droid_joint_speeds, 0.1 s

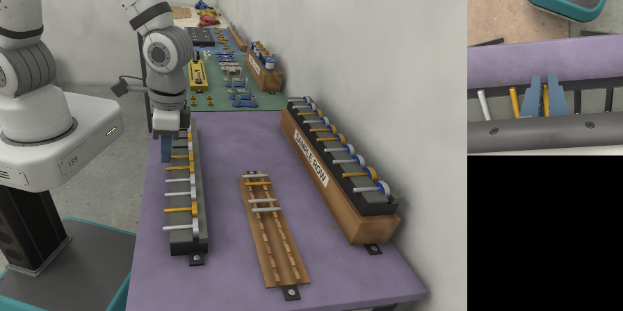R joints 3 15 133 -3 36 -24, 408 -27 42, -8 -2 -100, -39 92 1, 7. Torso joints 433. Camera 653 -493 404, -17 81 -57, 97 25 7

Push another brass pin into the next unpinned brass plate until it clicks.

[0.03, -0.06, 0.07, 0.00, -0.02, -0.03, 1.00, 0.000]
